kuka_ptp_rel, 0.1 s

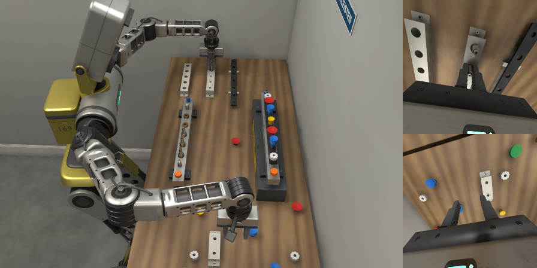R joints 118 65 -121 77 -77 88 -75, 469 -458 132, 0 1 -100, -99 11 0, 46. L joints 79 68 -80 71 -94 89 -94, 468 495 51, 0 0 -100, 99 -12 0, 10. Torso joints 387. Base. Camera 354 -1013 1113, 3 70 -71, 100 -5 -2

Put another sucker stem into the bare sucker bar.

R: PTP_REL {A1 0.01, A2 0.08, A3 0.00, A4 0.04, A5 -0.02, A6 -0.01, A7 -0.03}
L: PTP_REL {A1 1.74, A2 0.21, A3 0.65, A4 0.41, A5 -0.11, A6 2.35, A7 0.17}
L: GRIP(0.3)
